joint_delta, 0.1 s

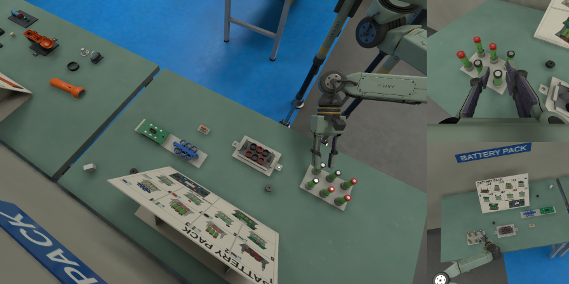R joints -55 103 92 132 133 96 -107, 750 31 79, 70 40 -59, 50 -87 0, 33. Torso joints 580. Base. Camera 1145 -117 757, -37 -25 -90, -52 85 -3

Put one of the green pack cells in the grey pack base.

R504489522502520497489500
